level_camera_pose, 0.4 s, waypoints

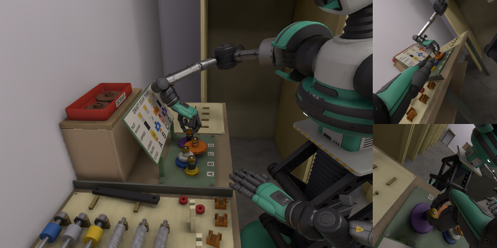R -5 469 832, 0 100 0, 99 0 -16, 20, tips 15 30 124, 24 64 125, 6 65 124, -9 40 62, -21 39 56. L 178 497 445, -23 88 41, 46 47 -75, 30, tips 55 -104 74, 27 -144 97, 4 -153 102, -17 -145 98, -40 -122 85. Base. Camera 547, -2 47 88, 100 3 0
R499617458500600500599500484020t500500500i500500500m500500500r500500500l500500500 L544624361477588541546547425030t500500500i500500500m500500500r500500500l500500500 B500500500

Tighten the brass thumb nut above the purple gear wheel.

R499617458500600499552500415004t502523492i498488497m500489496r500500496l500500497 L544624361476588540547547425030t500500499i501501500m500501500 B500499500
